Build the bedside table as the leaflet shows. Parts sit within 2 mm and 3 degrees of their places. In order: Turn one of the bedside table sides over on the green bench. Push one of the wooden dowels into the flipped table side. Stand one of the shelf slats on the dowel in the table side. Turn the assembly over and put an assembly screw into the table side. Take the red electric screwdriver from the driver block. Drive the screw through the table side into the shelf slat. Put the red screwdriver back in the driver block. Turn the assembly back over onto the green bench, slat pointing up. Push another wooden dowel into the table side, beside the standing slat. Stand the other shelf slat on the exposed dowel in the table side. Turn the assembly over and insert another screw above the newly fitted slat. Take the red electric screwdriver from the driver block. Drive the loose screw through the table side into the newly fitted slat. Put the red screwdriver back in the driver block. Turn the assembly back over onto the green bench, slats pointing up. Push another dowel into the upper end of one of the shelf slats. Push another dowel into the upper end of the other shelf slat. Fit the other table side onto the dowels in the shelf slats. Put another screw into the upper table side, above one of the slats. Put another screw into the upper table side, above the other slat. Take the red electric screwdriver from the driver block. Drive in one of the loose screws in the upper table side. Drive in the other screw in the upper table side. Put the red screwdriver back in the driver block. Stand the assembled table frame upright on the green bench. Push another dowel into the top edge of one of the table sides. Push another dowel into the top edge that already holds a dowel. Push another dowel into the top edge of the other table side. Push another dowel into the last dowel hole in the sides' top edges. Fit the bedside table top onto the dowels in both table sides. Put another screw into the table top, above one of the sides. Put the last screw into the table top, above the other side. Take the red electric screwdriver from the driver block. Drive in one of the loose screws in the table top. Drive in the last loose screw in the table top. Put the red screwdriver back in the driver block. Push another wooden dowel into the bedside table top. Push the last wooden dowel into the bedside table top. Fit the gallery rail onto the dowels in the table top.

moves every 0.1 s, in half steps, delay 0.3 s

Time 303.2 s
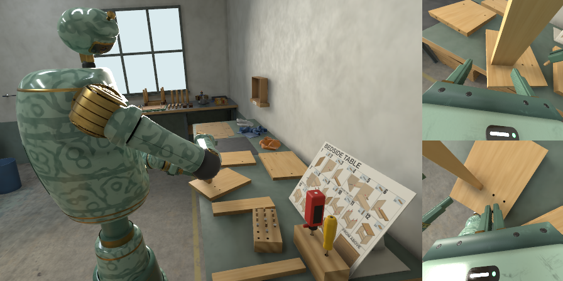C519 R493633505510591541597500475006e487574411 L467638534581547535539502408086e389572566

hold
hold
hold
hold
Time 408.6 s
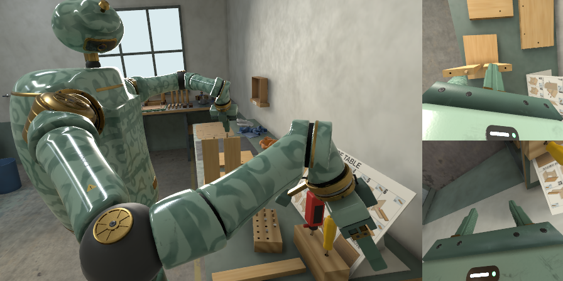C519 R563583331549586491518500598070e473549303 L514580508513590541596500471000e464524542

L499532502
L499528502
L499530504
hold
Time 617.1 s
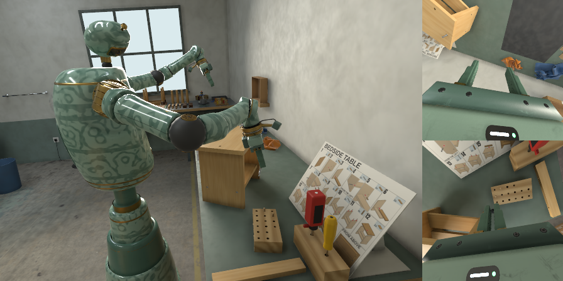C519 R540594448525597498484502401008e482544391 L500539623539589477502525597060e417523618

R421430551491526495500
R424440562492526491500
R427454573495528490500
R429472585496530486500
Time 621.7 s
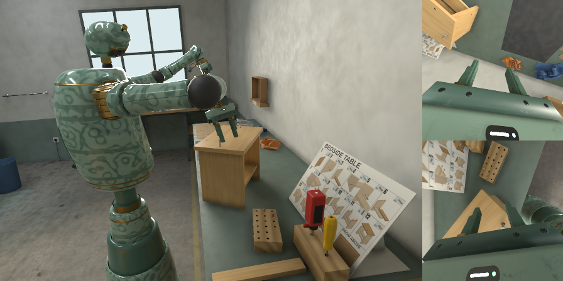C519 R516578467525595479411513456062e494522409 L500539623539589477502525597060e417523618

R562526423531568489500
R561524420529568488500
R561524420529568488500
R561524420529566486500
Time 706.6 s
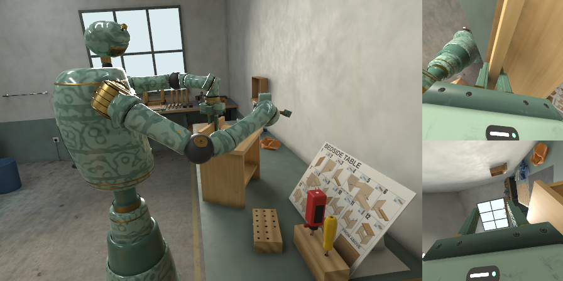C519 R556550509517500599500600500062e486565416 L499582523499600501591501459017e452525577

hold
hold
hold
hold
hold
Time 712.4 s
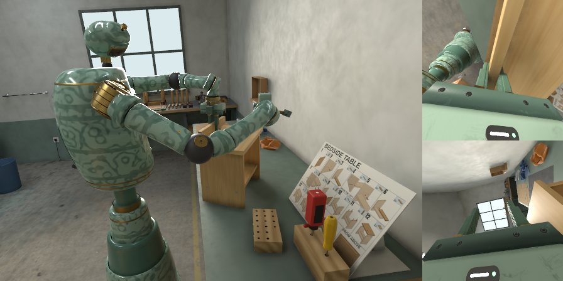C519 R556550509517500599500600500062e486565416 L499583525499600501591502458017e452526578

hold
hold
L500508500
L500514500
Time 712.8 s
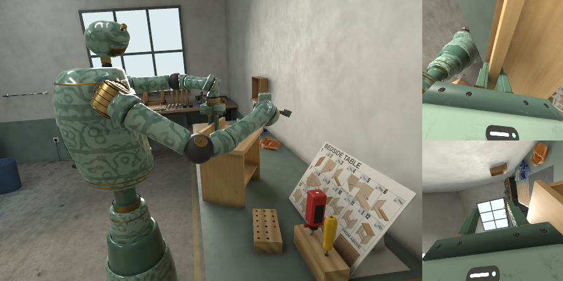C519 R555549509517500599500600500062e486565416 L499583525499600501591501458017e452527578

L500522500
L498528499
L498534499
L498538499
L498538499
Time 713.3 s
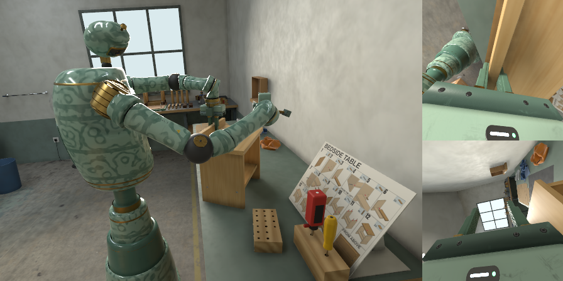C519 R555549509517500599500600500062e486565416 L499585525500600500591500458017e452528578

L498540499
hold
hold
hold
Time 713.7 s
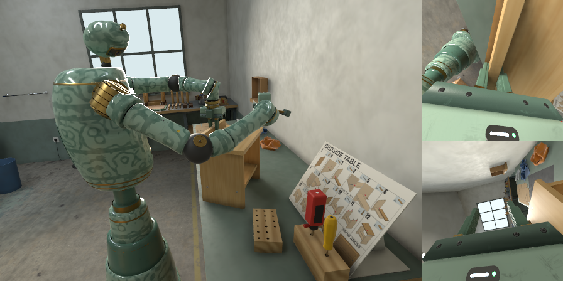C519 R555549509517500599500600500062e486565416 L499587525500600500591500458017e452529578

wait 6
L498530499
L498520499
L498508499
R502500501 L498500499501500504523
L498498499
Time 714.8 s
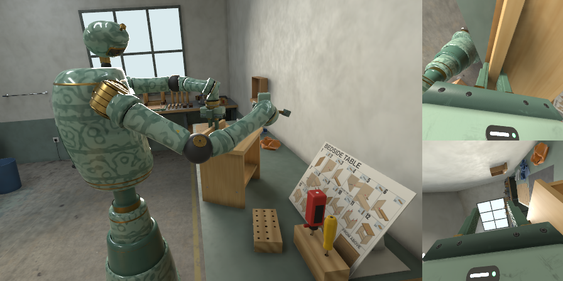C519 R555549509517500599500600500062e486565416 L499587525500600501591500458017e452529578

hold
hold
L498494499
L500472500
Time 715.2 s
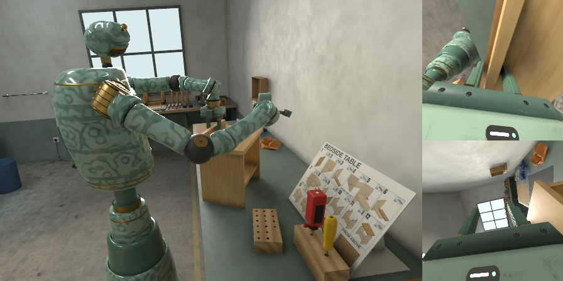C519 R556550509517500599500600500062e486565416 L499587524499600501591501458040e452529578

L501446498500500500460
L496436492
L490442484
L492452485
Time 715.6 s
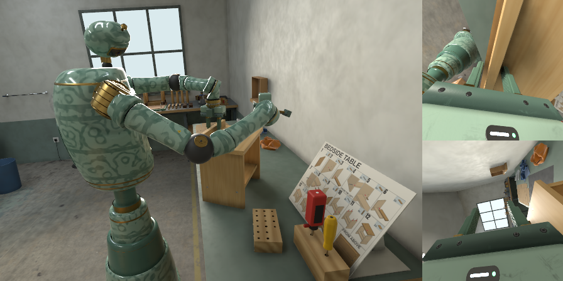C519 R556549509517500599500600500062e486565416 L499582524498600501591502458040e452525577

L494456492
L496476499
L498492499
L500508500
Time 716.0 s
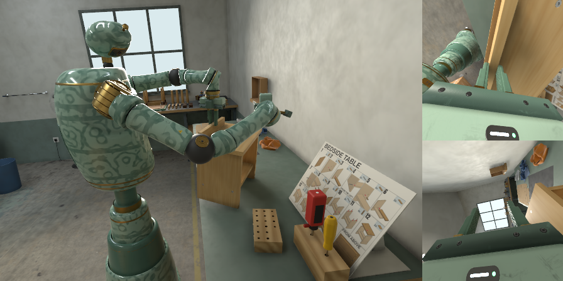C519 R556550509517500599500600500062e486565416 L498574522497600502591504459017e452520575

L501518498
L503528499
L505538497
L510544495
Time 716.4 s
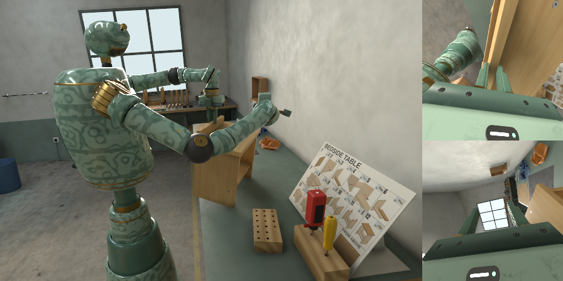C519 R555549509517500599500600500062e486565416 L497573523497600501591503459018e452520576

L514546494
L517546493
hold
L511492497499500502500
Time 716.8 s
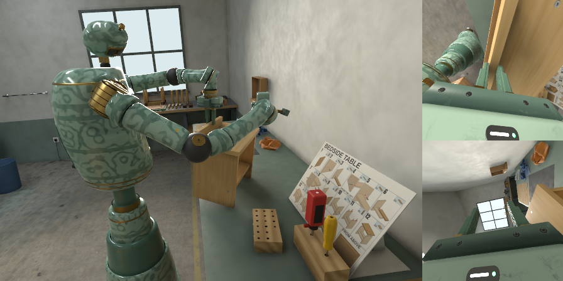C519 R554549509517500599501600500062e486565417 L495575523496600502591504459018e452521576

hold
L509494497499500497500
hold
hold
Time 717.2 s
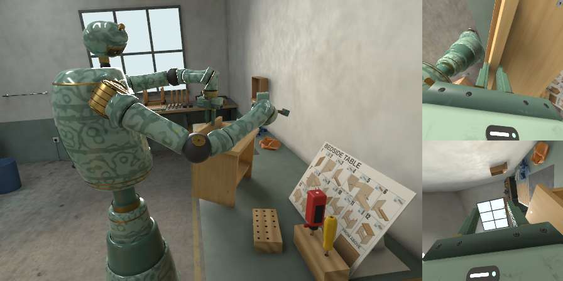C519 R555550509517500598500600500062e486565416 L496574523493600503591508458017e453519574

hold
L510482495497498489500
R501502498 L510470495495498484500
L506470495495498484500
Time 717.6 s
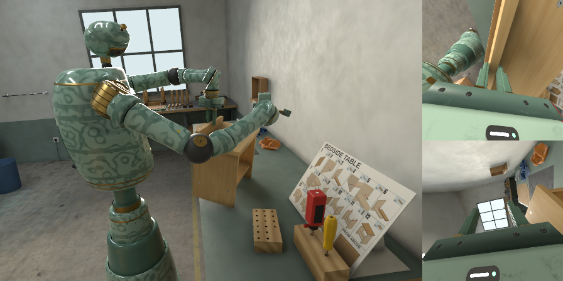C519 R555549509517500599500600500062e486565416 L496575523493600503591507458017e452520575

hold
hold
hold
L498482499
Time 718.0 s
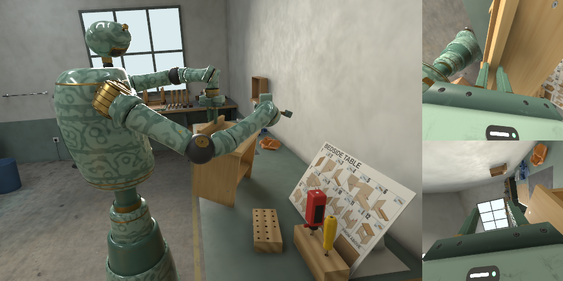C519 R556550509517500599500600500062e486565416 L498573522499600501591501459018e452519577

hold
hold
hold
hold
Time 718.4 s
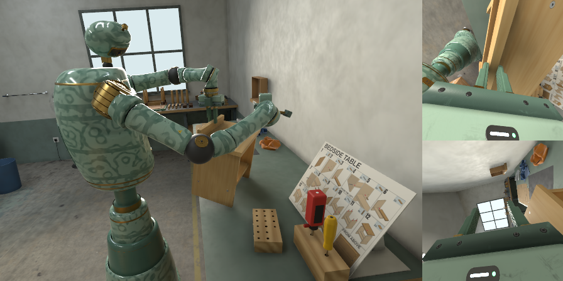C519 R556550509517500599500600500062e486565416 L498572522500600501591501459018e452519577

hold
L491486501
L486488504
L481492507
L479494508
L477494507
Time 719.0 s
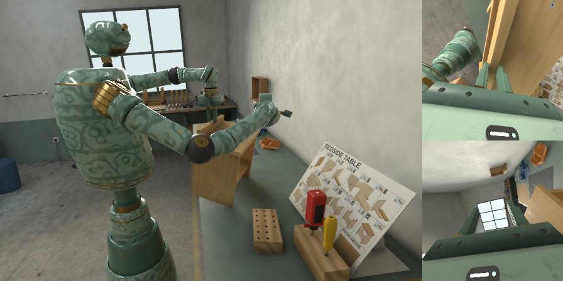C519 R556550509517500599500600500062e486565416 L497573523500600501591500459018e451519578

L477494507
L477496507
L479496508
L479498508497500497500
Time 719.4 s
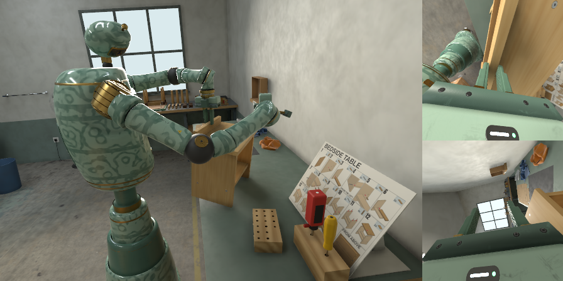C519 R556550509517500599500600500062e486565416 L493575525500600501591500459018e450520582

L479498508
L479500508
L479500508
L481502507
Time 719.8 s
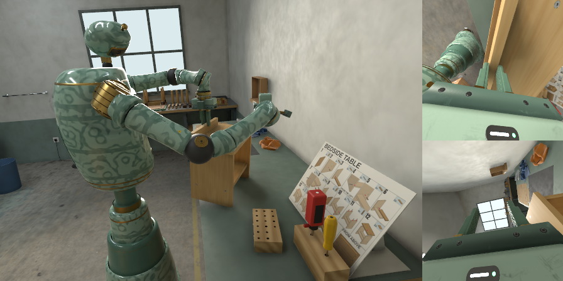C519 R556550509517500599500600500062e486565416 L489577526501600500591499459017e448521585

L488504505
L493504502
L499504502
L499506502
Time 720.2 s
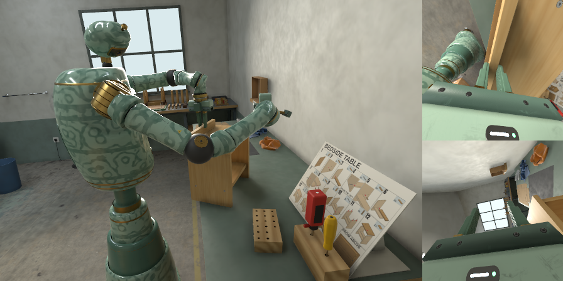C519 R555550509517500599500600500062e486565416 L485579528502600500591498459017e446523589

hold
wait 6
R500498500500500500460 L500518500501500503533
R500498500500500500460
R500500500500500500460
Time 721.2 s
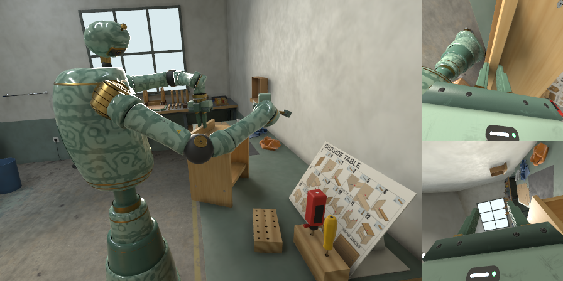C519 R555550509517500599500600500062e486565416 L485579528502600500591498459017e446523589

R500498500500500500478
hold
hold
hold
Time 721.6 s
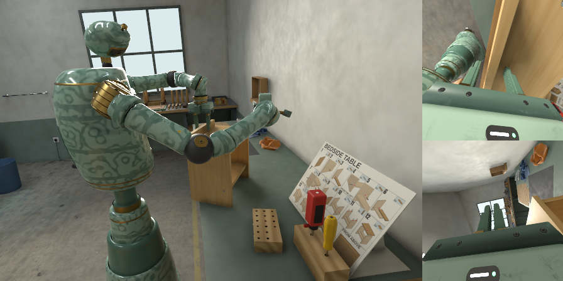C519 R556550509517500599500600500000e486565416 L486581528501600500591499459050e446524589

R498500499
L497496501
L497478501
L497458501
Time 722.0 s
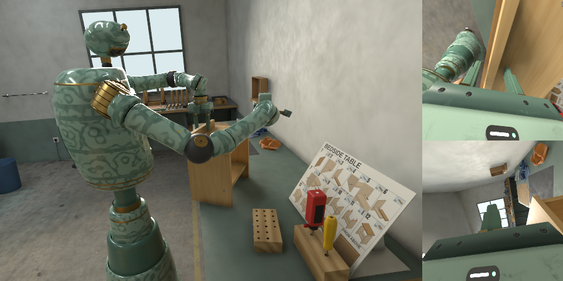C519 R556550509517500599500600500000e486565416 L485581528501600500591499459050e446524589

L498450499
L498450499
L498468499
L498488499
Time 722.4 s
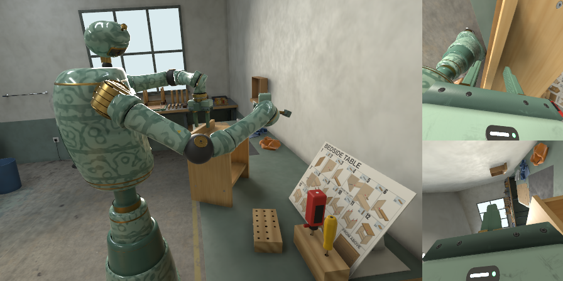C519 R555550509517500599500600500000e486565416 L485576528501600500591499459050e446519589

hold
hold
hold
hold
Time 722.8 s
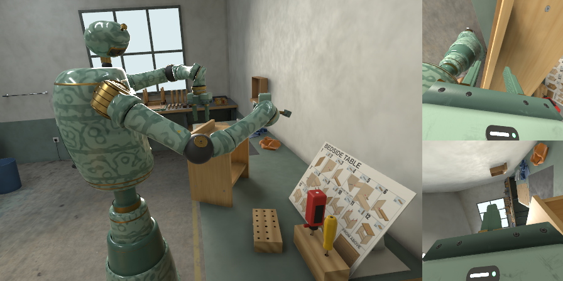C519 R555550509517500599500600500000e486565416 L485570528501600500591499459050e446516589

hold
R499498502
hold
R497498501
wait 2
R476510482496500507500
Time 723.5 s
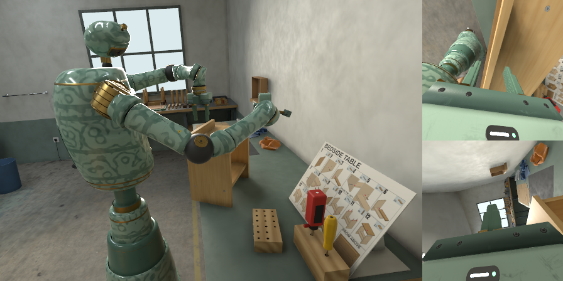C519 R555550509517500599500600500000e486565417 L485570528501600500591499459050e446516589

R453522464491500516500
R434534444485502522500
R423540430482502526500e456472392
R416544426480504529500e451458390
R416546428478506531500e446446397
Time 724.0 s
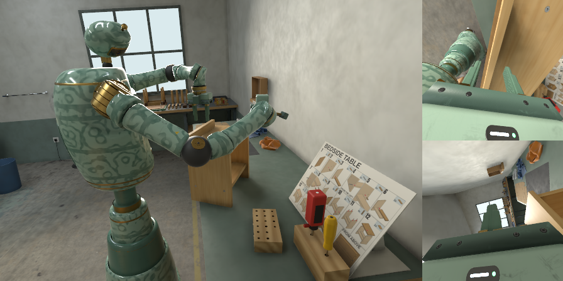C519 R549553504517506598492600495000e482564404 L485570528501600500591499459050e446516589

R416546428477508533500e444434405
R414546427475508532500
R413548431475510534500
R410550432472514535500
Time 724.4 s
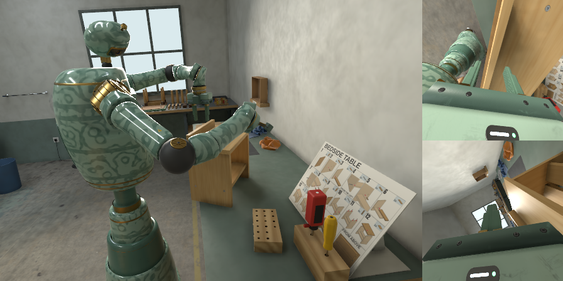C519 R531563488519525595470594481000e470553381 L485570528501600500591499459050e446516589

R411554437472514537500
R410562445473516540500
R414574459475516540500
R417584476479514540500
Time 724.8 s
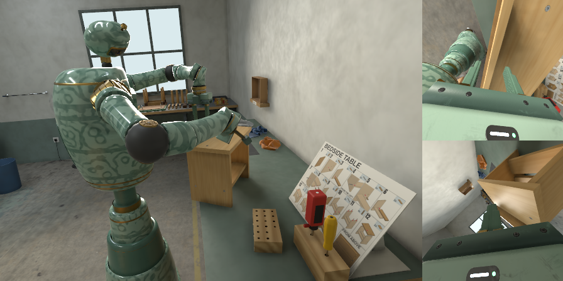C519 R513573474518547586446578469000e458536368 L485570528501600500591499459050e446516589

R425592498484514539500
R433594515491514537500
R435594528494514534500
R433588534497516530500
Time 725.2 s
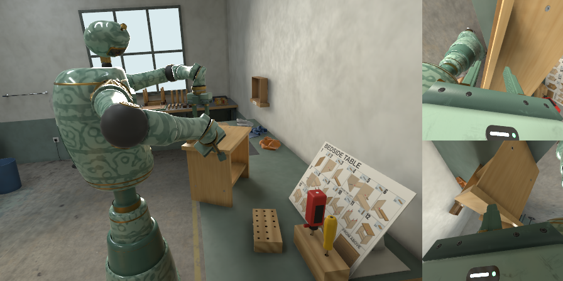C519 R495590466511565575422553466000e455532366 L485570528501600500591499459050e446516589

R429582539499518529500
R426576542500520527500
R426574544498522527500
R424572548499526525500
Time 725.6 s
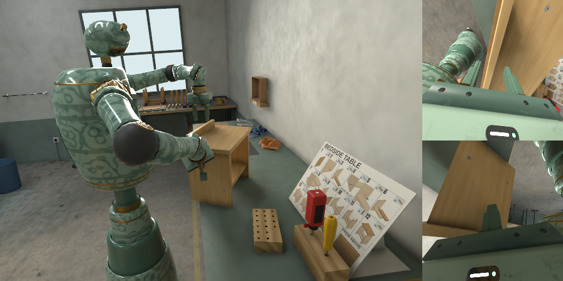C519 R480610473503569572408531474000e457547370 L485570528501600500591499459050e446516589

R429570553499532523500
R440566559500540521500
R463564566500550515500
R485560567499554510500
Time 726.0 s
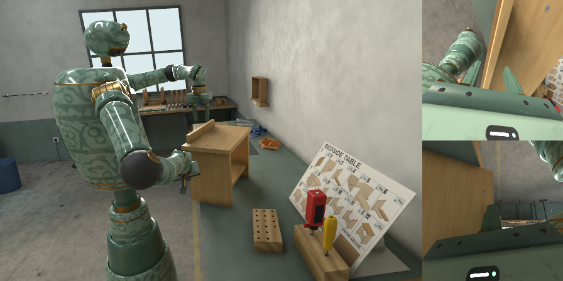C519 R464627483502569572401512491000e451568377 L485570528501600500591499459050e446516589

R504548554498550506500
R516532536497540501500
R514516517498522499500 L500500500
R505504504500508500500
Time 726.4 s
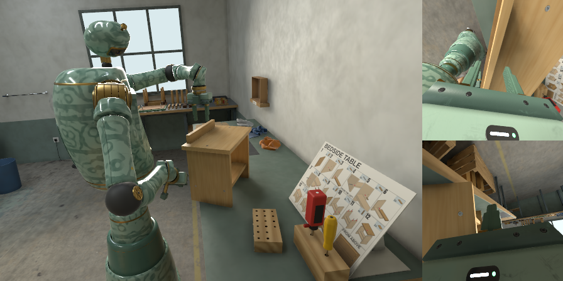C519 R457639496517570570403501523000e434587388 L485570528501600500591499459050e446516589

R502500501
hold
hold
hold
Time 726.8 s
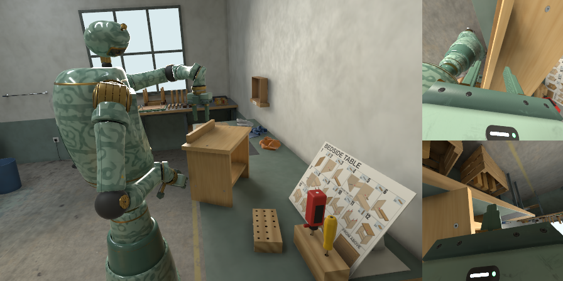C519 R459644500529571565409500541000e422595397 L485570528501600500591499459050e446516589

R508500496
R515500492
R522500490
R527498487
R527498487
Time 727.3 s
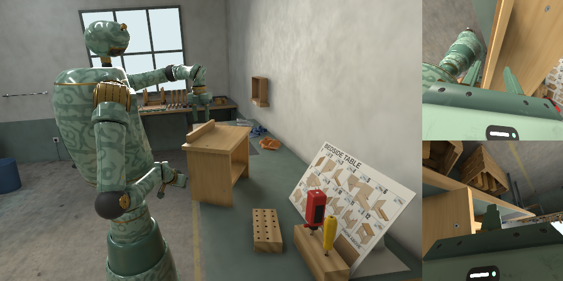C519 R461644500529571565409500541000e424594396 L485570528501600500591499459050e446516589

R529500488
R529500488
R534500484
R538500485
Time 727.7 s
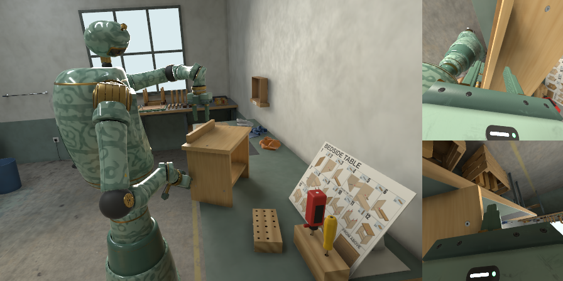C519 R466644497529571565409500541000e428593394 L485570528501600500591499459050e446516589

R540500485
R541500483
R540500485
R535498488
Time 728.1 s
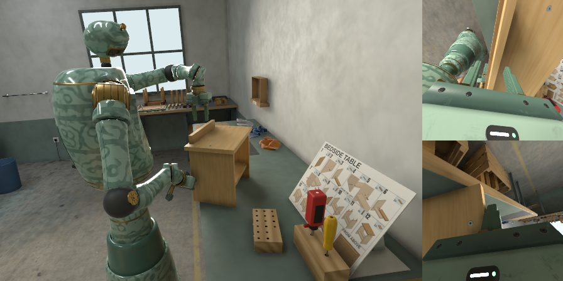C519 R471644495528571565409500540000e433591392 L484570528501600500591499459050e445516589

R528498490
R521500494
hold
hold
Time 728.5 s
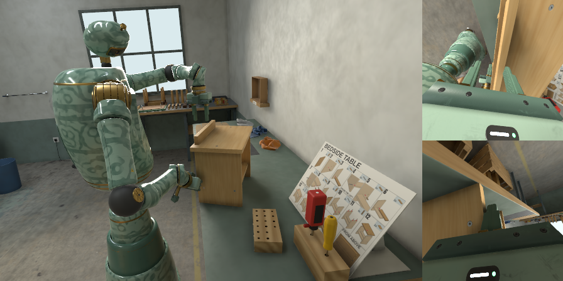C519 R477644492529571565409500541000e437588390 L484570528501600500591499459050e446516589

hold
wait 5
R493498502 L503486499496500486500
R481490500 L504468499494500471500
R472468481 L506440500492500458500
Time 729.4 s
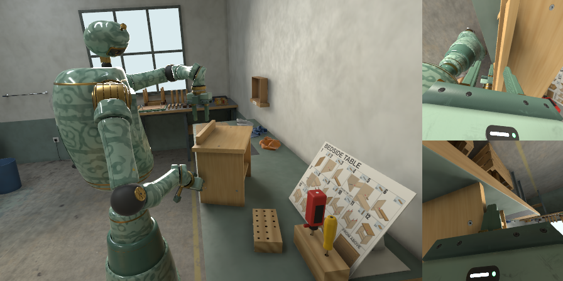C519 R478644492529570565409500541000e438588390 L485570528501600500591499459050e446516589

R469450457500500500540 L509414499491500449500
R471440447500500500540 L511400497490500446500
R478444443500502500540 L513402498489500448500
R507462431497516501520 L511418499491500455500e475490526
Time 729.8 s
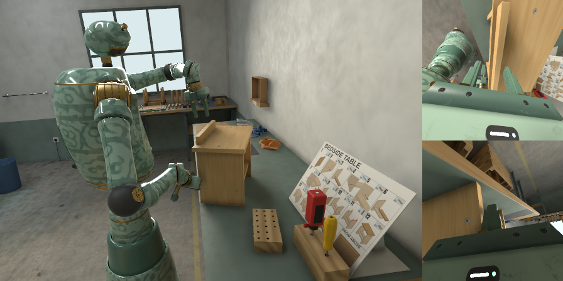C519 R474639489529571565409500541000e435584385 L486561528525597496588475460050e440512596

R539480416497532501500 L506436500492500466500
R561494406497542501500 L502464501495500482500
R571500401497546501500
R572502397498548499500
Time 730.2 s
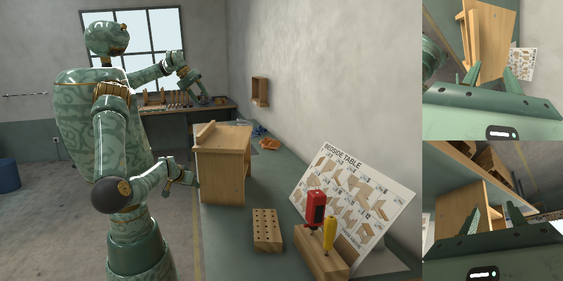C519 R473629475534571561412500548060e432572373 L488541528558581489573443462050e434509602

R571502394498550499500
R567500393499550497500 L500500500
R561498393501548496500
R550496407501540496500
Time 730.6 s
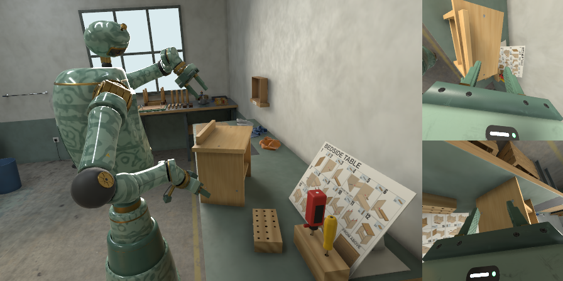C519 R488629453551572546433500574060e426565368 L488538528562578488570439463050e434508602

R538498426501532498500
R520498456501518498500
hold
R501500498498502499500
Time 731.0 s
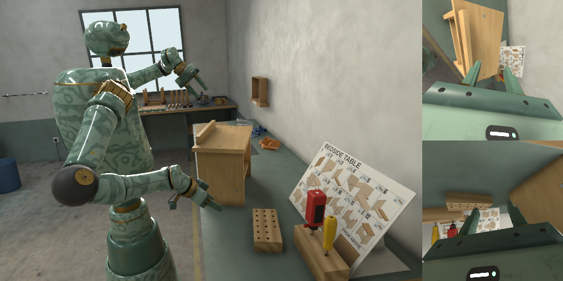C519 R500628433564571529459500591060e418563367 L488538528562578488570439463050e434508602

hold
hold
hold
hold
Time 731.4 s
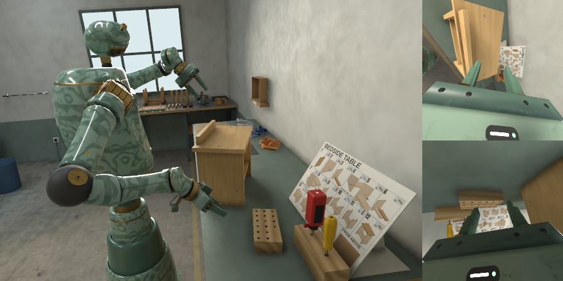C519 R501628429566571525464500593060e417564367 L488538528562578488570439463050e434508602

R500500500
R502500501
hold
hold
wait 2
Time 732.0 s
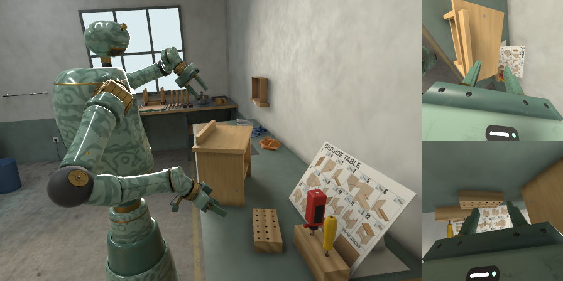C519 R502628429566571525464500593060e418564367 L488538528562578488570439463050e434508602

hold
hold
hold
hold
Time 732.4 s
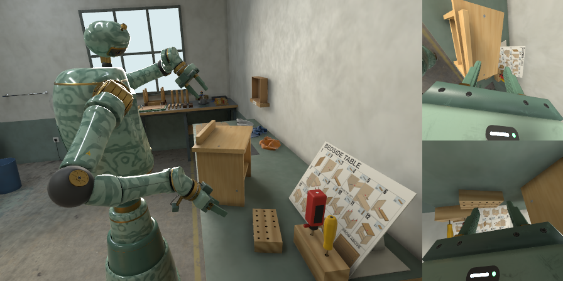C519 R502628429566571525464500593060e418564367 L488538528562578488570439463050e434508602

hold
hold
hold
hold
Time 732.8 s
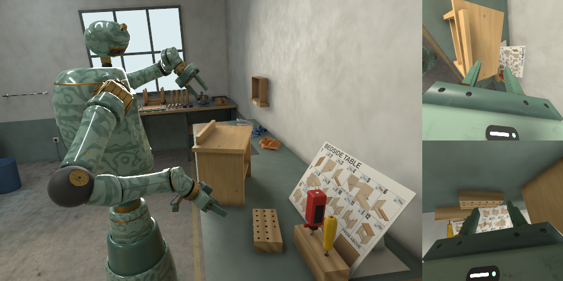C519 R502628429566571525464500593060e418564367 L488538528562578488570439463050e434508602

done
